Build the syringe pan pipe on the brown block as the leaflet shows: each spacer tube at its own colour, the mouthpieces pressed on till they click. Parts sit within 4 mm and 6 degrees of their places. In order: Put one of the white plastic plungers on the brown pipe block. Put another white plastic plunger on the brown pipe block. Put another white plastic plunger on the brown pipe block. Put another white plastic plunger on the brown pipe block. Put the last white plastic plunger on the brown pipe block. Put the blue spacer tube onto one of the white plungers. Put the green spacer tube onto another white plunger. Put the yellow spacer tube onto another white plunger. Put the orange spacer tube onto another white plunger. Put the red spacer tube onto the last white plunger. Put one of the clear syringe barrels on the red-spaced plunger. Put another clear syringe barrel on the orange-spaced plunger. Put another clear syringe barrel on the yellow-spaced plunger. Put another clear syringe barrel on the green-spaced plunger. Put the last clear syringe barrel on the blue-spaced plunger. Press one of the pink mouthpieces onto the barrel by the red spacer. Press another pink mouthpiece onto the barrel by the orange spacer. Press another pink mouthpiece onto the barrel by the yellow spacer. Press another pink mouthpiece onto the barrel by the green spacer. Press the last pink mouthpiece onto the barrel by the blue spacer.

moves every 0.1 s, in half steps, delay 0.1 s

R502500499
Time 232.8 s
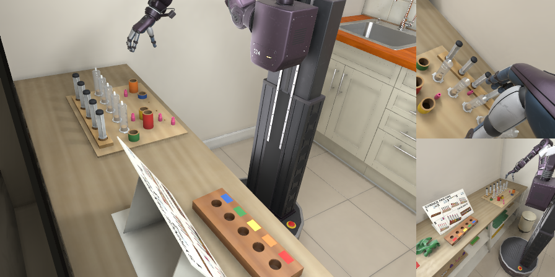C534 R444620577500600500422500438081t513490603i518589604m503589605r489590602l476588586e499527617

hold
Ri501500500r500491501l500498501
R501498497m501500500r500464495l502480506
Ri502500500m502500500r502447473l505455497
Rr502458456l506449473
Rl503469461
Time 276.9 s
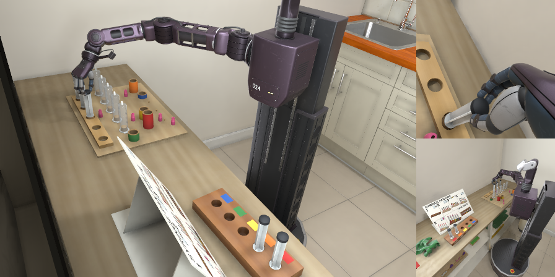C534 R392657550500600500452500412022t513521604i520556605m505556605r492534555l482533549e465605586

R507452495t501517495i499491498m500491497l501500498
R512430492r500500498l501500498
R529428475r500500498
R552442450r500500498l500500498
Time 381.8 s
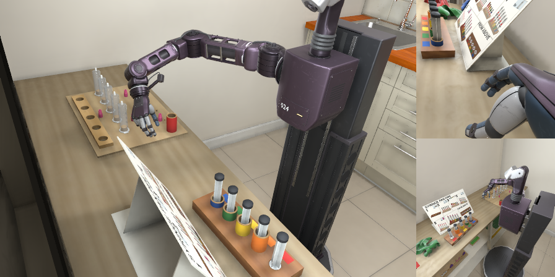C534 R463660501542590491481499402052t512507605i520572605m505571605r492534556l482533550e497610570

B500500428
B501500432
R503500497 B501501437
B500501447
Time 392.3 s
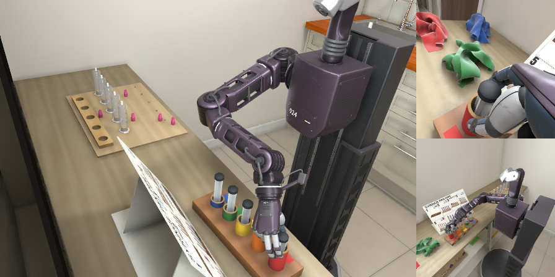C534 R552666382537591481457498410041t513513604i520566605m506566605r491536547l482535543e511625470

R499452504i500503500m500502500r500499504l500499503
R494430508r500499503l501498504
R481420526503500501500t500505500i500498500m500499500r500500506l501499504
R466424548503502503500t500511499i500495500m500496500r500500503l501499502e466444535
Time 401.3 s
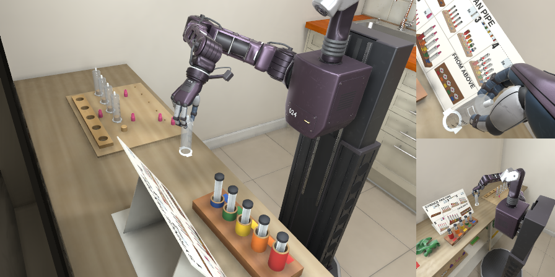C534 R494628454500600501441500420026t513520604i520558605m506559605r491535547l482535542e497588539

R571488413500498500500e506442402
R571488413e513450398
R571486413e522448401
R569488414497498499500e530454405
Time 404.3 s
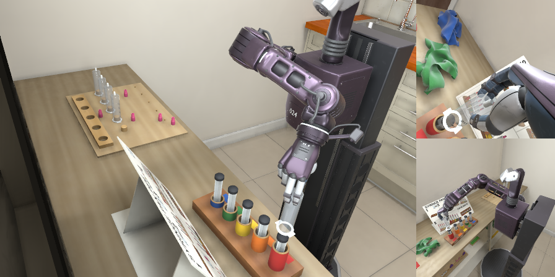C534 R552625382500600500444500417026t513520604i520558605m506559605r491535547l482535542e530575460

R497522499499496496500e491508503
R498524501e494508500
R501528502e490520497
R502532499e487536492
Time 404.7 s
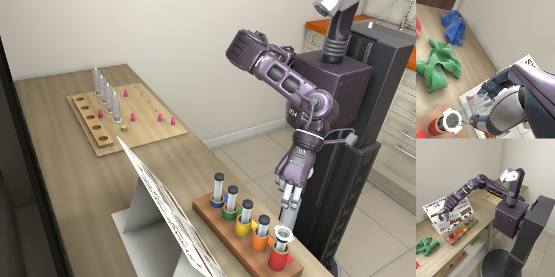C534 R552629382502600499446501416026t513520604i520558605m506559605r491535547l482535542e528576460

R502536499
R503536501
R503532501
R501522502e494520496
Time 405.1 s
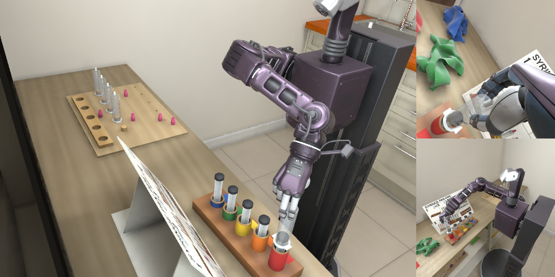C534 R552637381502600499446501416026t513520604i520558605m506559605r491535547l482535542e526583458

R501512502e493518498
Re497508499
hold
hold
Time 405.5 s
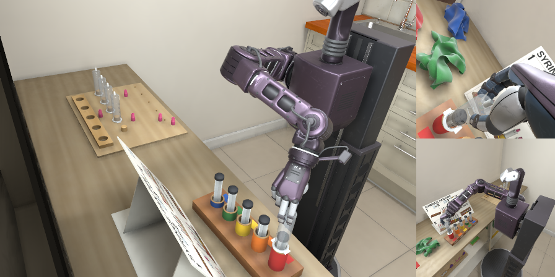C534 R552639382502600499446500416026t513520604i520558605m506559605r491535547l482535542e525585458

Rt501514497i498493498m500493498r500501500
R500498500t500505499i499498499m500497499r500501500
R500496500t500499500i500501500m500501500r500499500
R502492499t500497500i501503500m500503500r500499500
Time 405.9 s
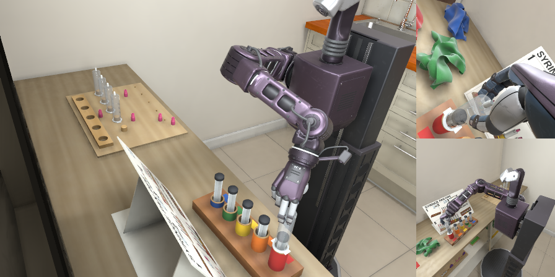C534 R552639381502600499446501416028t513518604i520558605m506559605r491536547l482535542e526585458

R503480501t500496500i501505500m500505500
R501464504t500499500i500503500m500502500r500500502l500500501
R493446511t500495500i500507500m500506500r500498502l500499502
R481438526498502501500i499505500r500499505l501497503e491450529
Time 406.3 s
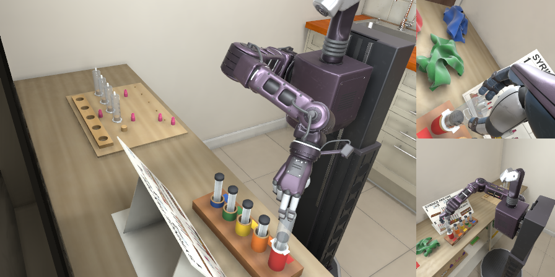C534 R552634382502600499446500416035t513515604i521563605m506563605r491535548l481535543e526584458

R461460552498506501500l500499503e472444552
R443490578500508500500e450462569
R432508590502510499500r500500502l500500502e438480577
R431512592502510499500e448472582
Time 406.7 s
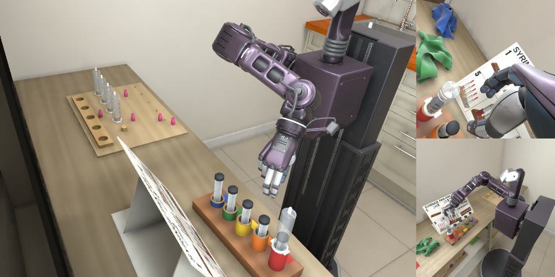C534 R541628396501600498441500419044t513511604i520567605m506568605r491534553l481533547e516574472

R431512592502510499500r500500502e454472586
R433512592503510501500r500500502l501500501e455486588
R434514589503510501500l501500501e455500588
R432514590500508500500l500500501e457506596
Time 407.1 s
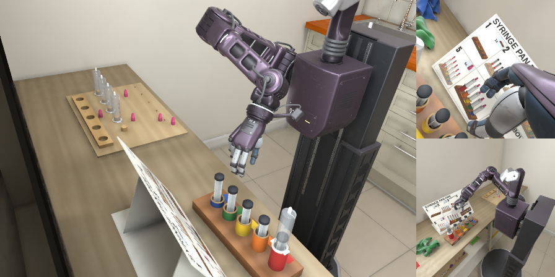C534 R528630412501600499437500423044t513511604i520567605m506568605r491534555l482533548e509570486

R432512590502508499500l500500502
R432512590503510501500
R434512589503510501500
R433512587501510502500
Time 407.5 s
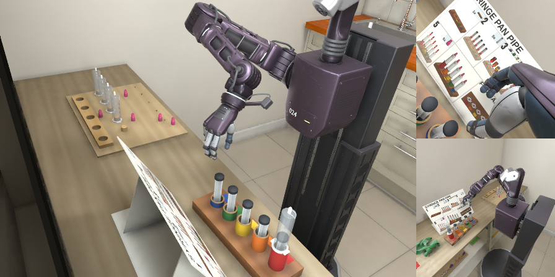C534 R513633431501600499432500427044t513511604i520567605m506568605r491534555l482533550e500572507

R434512589500510500500e491522607
R433512587502510499500e501522604
R433512587503510501500e505528604
R433512587503510501500e508542606
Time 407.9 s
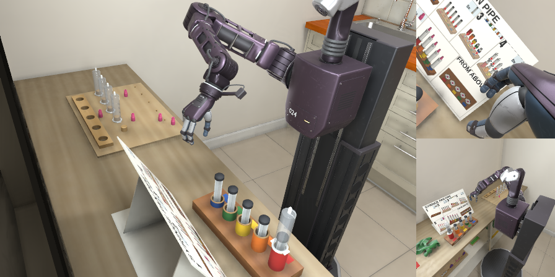C534 R498635450501600498427500432044t513511604i520567605m506568605r491534555l482533550e498577529

R434512589501510502500e516544600
R433512587500510500500
R433510587502510499500
R433510587503510501500
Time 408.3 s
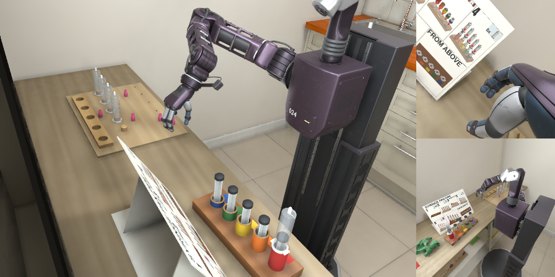C534 R484638469501600498422500437044t513511604i520567605m506568605r491534555l482533550e501586550

R433512587501510502500
R434512589501508502500
R433512587502508499500
R431512588502510499500e533522546
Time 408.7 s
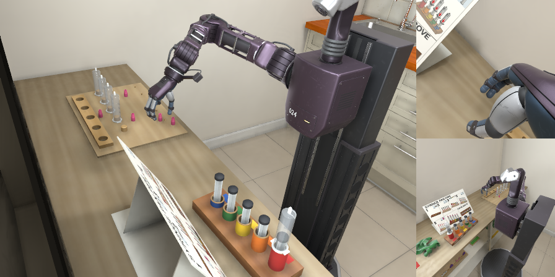C534 R469641487501600499418500442044t513511604i520567605m506568605r491534555l482533550e508595565

R431512588501510502500
R433510587501510502500
R432512590501510502500
R431510588501510502500
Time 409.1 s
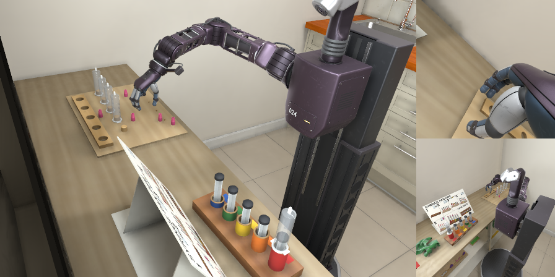C534 R454643506501600499415500448044t513511604i520567605m506568605r491534555l482533550e513599572

R433510587503510501500
R433510587503510501500
R431512588501510502500
R431512588501510502500
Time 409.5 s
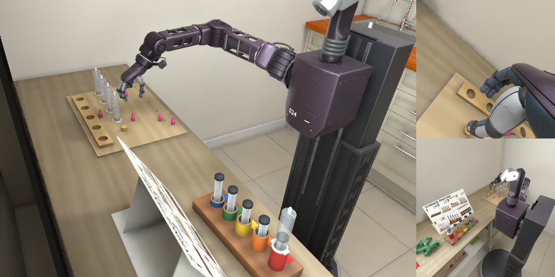C534 R440646524501600499411500454044t513511604i520567605m506568605r491534555l482533550e515602574

R431510588501510502500e480492479
R434510585501510502500e473488471
R439508579501510502500
R449508567501508502500
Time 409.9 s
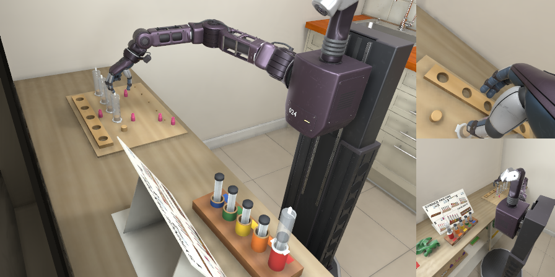C534 R425648543500600499408500460044t513511604i520567605m506568605r491534555l482533550e512601570

R462506547501506502500
R475502530503504501500
R489500512
hold
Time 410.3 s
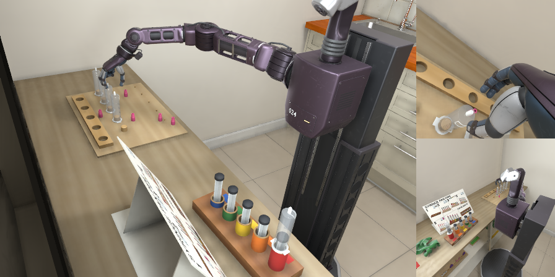C534 R418650553500600499407500464044t513511604i520567605m506568605r491534555l482533550e506602563

hold
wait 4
R503498497
hold
hold
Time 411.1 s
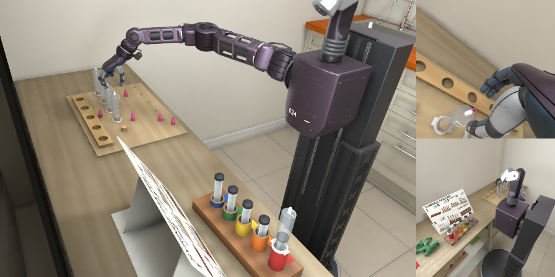C534 R417650552500600500407500464044t513511604i520567605m506568605r491534555l482533550e505602563

hold
R506510498t500503500i500499500m500498500
R508522497t500510499i500495500m500495499r500500499l500500499
R506536500t500504500i500498500m500498500r501500500l501500500
R504542501t500498500r500500501
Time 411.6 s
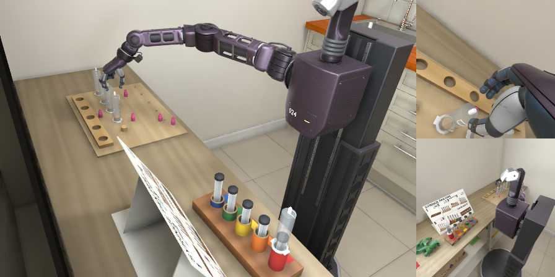C534 R418653552500600500407500464036t513517604i520565605m506565605r491534555l482533549e505602563

R504542499r500500501l500500501
R504536499t500504500i500495500m500495500
R504524499t500504500i500495500
R504512499t500505500i500495500m500495500
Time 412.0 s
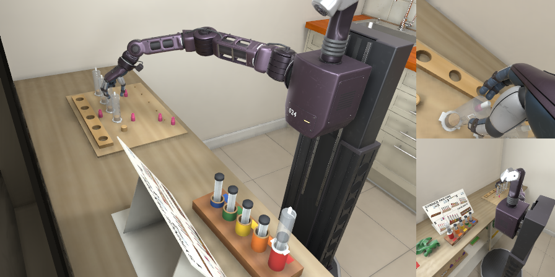C534 R418661553500600500407500464034t513516604i520563605m506563605r492534556l482533550e505606563

R503504497t500504500i500495500m500495500
Rt500499500m499500500
Rt500504499i500499499m500498499r500500499
R502500499t501512497i499497499m500495498r500500498l500500498
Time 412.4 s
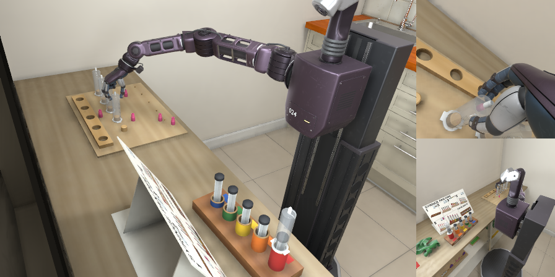C534 R418663552500600500407499464030t513517605i520559605m505560605r492534556l482533550e505607563

Rt501515497i499496499m500494498r500500497l501500498
Ri499495499
R504490499i500494499m500493498r500500498l501501498
R504474499r500500498
